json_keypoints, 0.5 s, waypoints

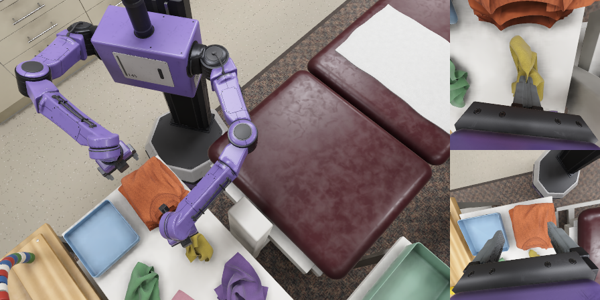R 478 36 1012, -8 -12 -99, -84 54 0, 90. L 626 273 846, 0 0 -100, -67 74 0, 2. Base. Camera 760 491 2024, -38 -13 -92, -25 97 -4
{"right": {"points": [486.7, 50.1, 1130.9, 523.9, 6.4, 1012.1, 431.5, 65.7, 1012.1]}, "left": {"points": [626.5, 273.2, 965.6, 618.9, 281.4, 845.6, 633.6, 265.2, 845.6]}, "base": [0.0, 0.0, 0.000]}

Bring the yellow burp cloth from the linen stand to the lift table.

{"left": {"points": [610.2, 273.0, 1070.4, 618.9, 282.6, 950.6, 632.5, 267.4, 952.1]}, "base": [0.1, 0.0, 0.000]}
